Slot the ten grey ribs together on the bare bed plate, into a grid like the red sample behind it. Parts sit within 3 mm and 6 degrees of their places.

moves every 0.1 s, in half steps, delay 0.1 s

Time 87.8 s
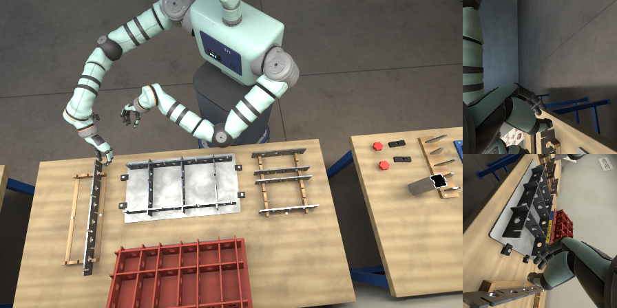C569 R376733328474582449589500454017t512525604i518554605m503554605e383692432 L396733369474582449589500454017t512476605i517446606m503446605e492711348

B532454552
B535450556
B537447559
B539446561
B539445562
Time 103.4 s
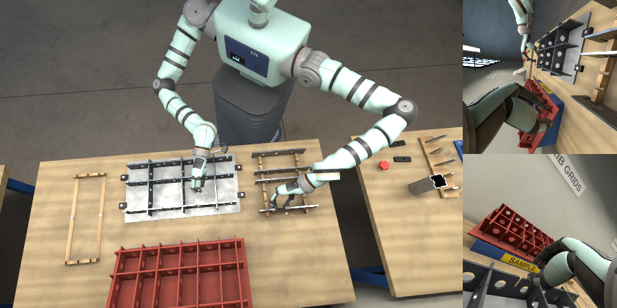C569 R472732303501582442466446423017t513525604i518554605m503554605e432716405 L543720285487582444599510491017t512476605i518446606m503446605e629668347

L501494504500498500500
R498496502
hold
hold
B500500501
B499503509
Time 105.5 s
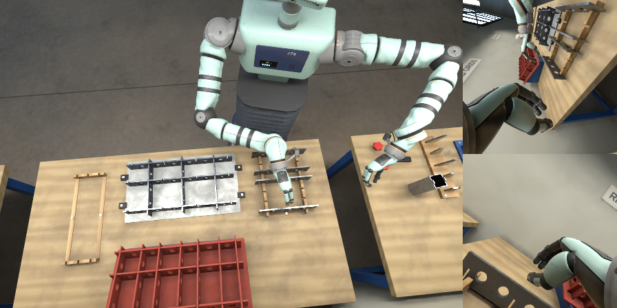C569 R553732293525582448501446416017t513525604i518554605m503554605e475716369 L625720306512582444594509533017t512476605i518446606m503446605e678667398

hold
hold
hold
hold
R500500498506500503500
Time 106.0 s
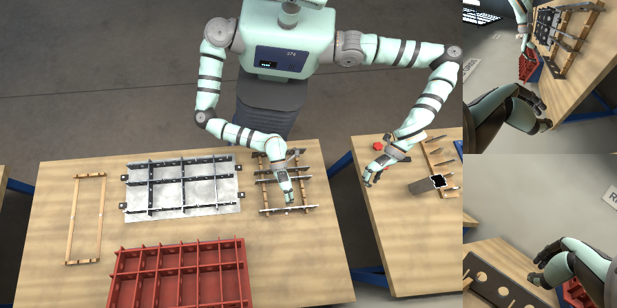C569 R553732293525582448501446416017t513525604i518554605m503554605e475716369 L626720306511582444594510533017t512476605i518446606m503446605e678667398

R501504496513500506500
R505508493522500511500
R507512489530500514500
R508514487532500514500
R508514487532500516500
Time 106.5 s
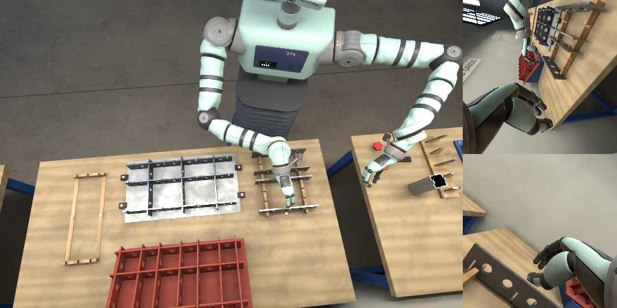C569 R554735291518591462505461408017t513525604i518554605m503554605e480711366 L625720306511582444594510533017t512476605i518446606m503446605e678667398

R506516487534500516500
R506516487534500516500
R506524487530498514500
R505532489524498513500
R501534496515500508500
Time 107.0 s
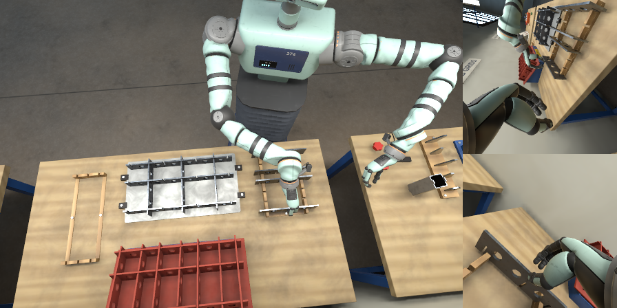C569 R556742288504600493509493401017t513525604i518554605m503554605e494702361 L625720306511582444594509533017t512476605i518446606m503446605e678667398

R500530502
R499516504
R496504502
hold
hold
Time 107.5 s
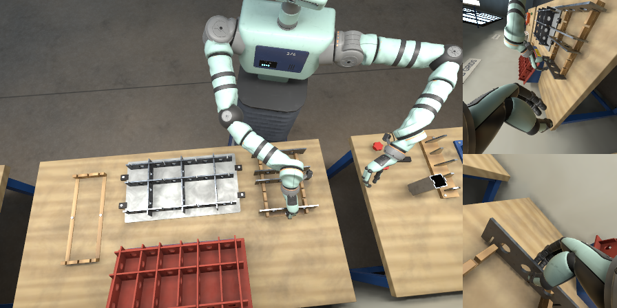C569 R557749287500600500509500400017t513525604i518554605m503554605e500702362 L625720306511582444594509533017t512476605i518446606m503446605e678667398

R501496504t500502500i500498500m500497500
R501498506t500505500i500495500m500495500
Rm500495500
Rt500504500i500495500m500495500
Rt500504500i500495500m500495500
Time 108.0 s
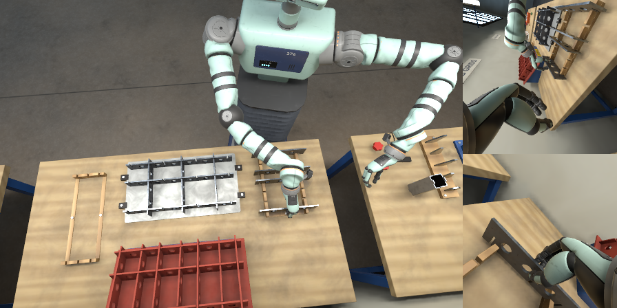C569 R557749287500600500509500400010t513528604i518551605m503550605e500702362 L625720306511582444594510533017t512476605i518446606m503446605e678667398

Rt500504500i500495500m500495500
Rt500504500i500495500m500494500
Rt500501500i500497500m500499500
Rt501505498i500496498m500498498
Rt501510496i499494497m500497497
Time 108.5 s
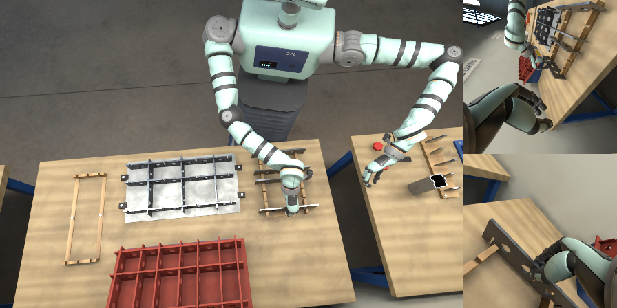C569 R557749287500600500509500400003t513531605i518546606m503546606e500702362 L625720306511582444594510533017t512476605i518446606m503446605e678667398

Rt501513495i499492496m501495497
Rt501512496
R498492502
R498488502m500495498
R499472504
R497452504e495476491
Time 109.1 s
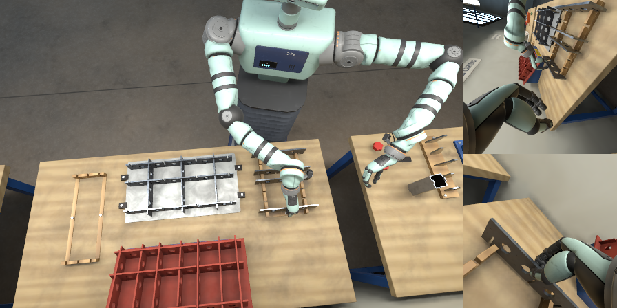C569 R557748287500600500509500400001t513532604i518545605m504546605e500702362 L625720305511582444594509533017t512476605i518446606m503446605e678667398

R489426505500502500500e486466486
R479402507500506500500
R449410511500514500500
R421432512500520500500
R403460514502524500500
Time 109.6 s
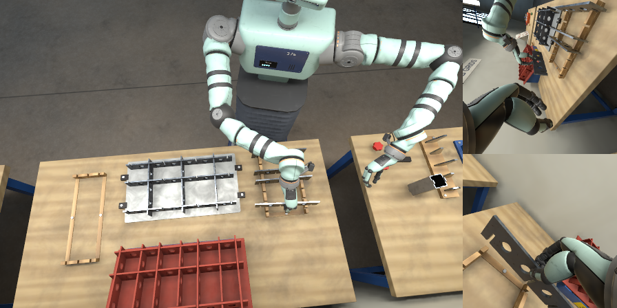C569 R549728288500600499502499400001t513532604i518545605m504545605e492696359 L625720306511582444594510533017t512476605i518446606m503446605e678667398

R393480516502528502500
R389492516500532502500
R389496518500532500500e429512515
R389496518502532500500e432508519
R389494516502532502500e438506520
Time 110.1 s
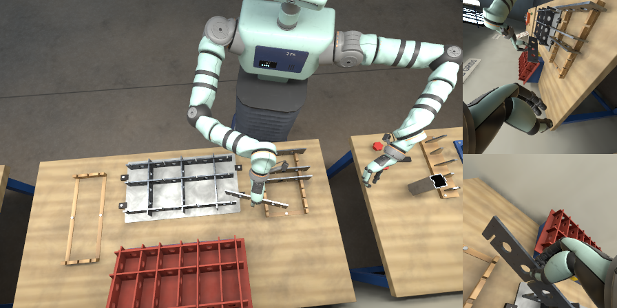C569 R520726292501600499474499403001t513532604i518545605m504545605e471699362 L625720306511582444594510533017t512476605i518446606m503446605e678667398

R389494516502532502500e442504522
R389496516500534502500e445504525
R389496516500534502500e447502527
R389496516502534500500e449500527
R389494516502534500500e451498526
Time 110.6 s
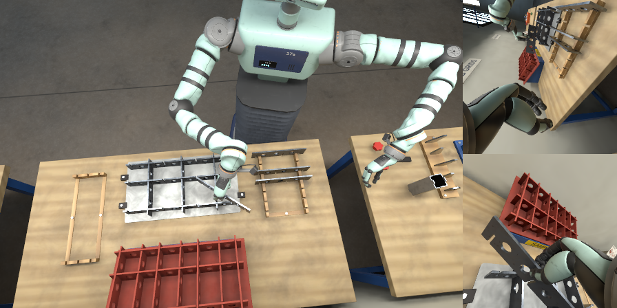C569 R490726296500600500446500416001t513532604i518545605m504545605e454701369 L625720306511582444594510533017t512476605i518446606m503446605e678667398

R389494518500534502500e453494528
R389494518500532502500
R389494516500532500500
R389494516500534500500
R391496518500534502500
